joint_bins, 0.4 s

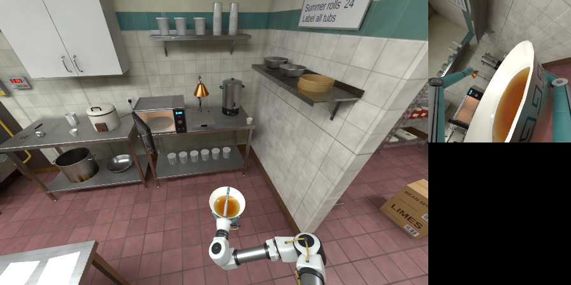R joints 85 31 -116 116 -15 -101 -66, 692 -83 160, 98 -19 -4, -4 1 -100, 140, tips 0 -76 199, 66 38 200, -66 38 200. Torso joints 323. Base. Head 0 36. Camera 116 -6 984, 81 0 -59, 0 -100 0

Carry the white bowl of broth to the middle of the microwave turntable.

128 128 128 128 128 128 128 182 128 128 128 128 128 128 128 128 128 128 140 126 130 128 128
